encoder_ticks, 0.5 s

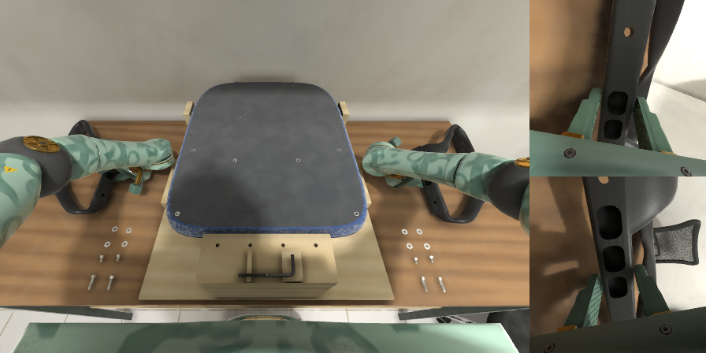R joints 71 33 -108 58 75 -115 -96, 511 -494 840, -2 -89 -45, 0 -45 89, 38. L joints 78 24 -130 48 -156 102 19, 535 483 836, 0 89 -45, -2 45 89, 38. Torso joints 361. Base. Head 0 54. Camera 131 0 1387, 58 0 -81, 0 -100 0
2851,2429,814,2706,2900,743,959,38,2930,2318,569,2592,272,3203,2263,38,361,0,0,2048,2049,2666

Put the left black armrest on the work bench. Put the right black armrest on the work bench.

2865,2467,833,2748,2903,784,927,46,2952,2365,603,2645,296,3167,2258,45,361,0,0,2048,2049,2666
